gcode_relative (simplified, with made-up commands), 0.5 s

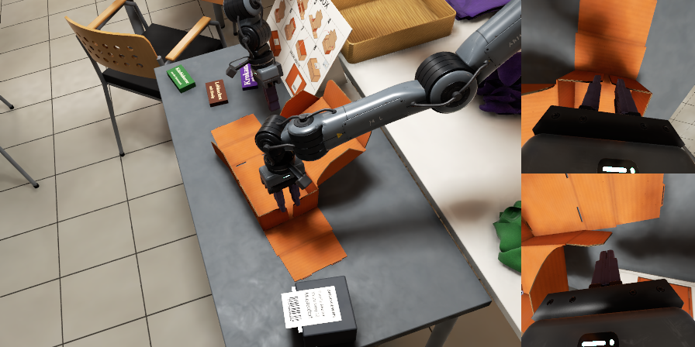R 386 -291 80, 10 37 -92, -25 -89 -38, 0. L 575 -13 80, 5 16 -99, 97 -26 1, 27. Base. Camera 959 528 1052, -32 -53 -79, -77 63 -11

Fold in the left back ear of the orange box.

T1 G91 G1 X40.0 Y14.2 Z-46.4 A-3.9 B-0.2 C2.6 S5.0
T2 G91 G1 X0.0 Y0.0 Z0.0 A0.0 B0.0 C0.0 S30.0
